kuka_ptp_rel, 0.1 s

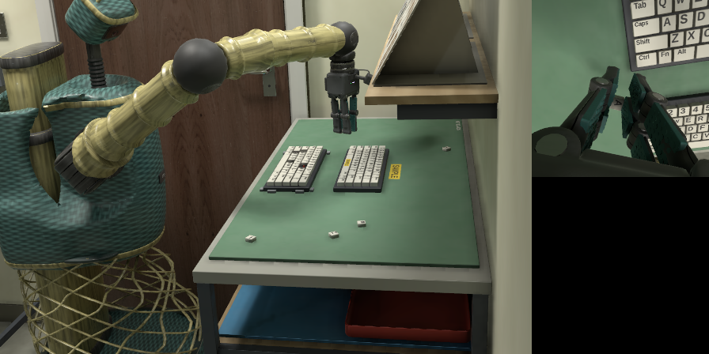R joints 128 29 67 94 -58 -86 88, 736 -54 80, 1 0 -100, -51 -86 0, 16. Torso joints 359. Base. Camera 804 -1936 600, -14 93 -33, 99 13 -7

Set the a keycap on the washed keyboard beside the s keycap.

PTP_REL {A1 -0.91, A2 1.11, A3 1.58, A4 1.17, A5 -0.67, A6 -1.03, A7 -9.52}
GRIP(9.8)
SET_torso({t1 1.9})
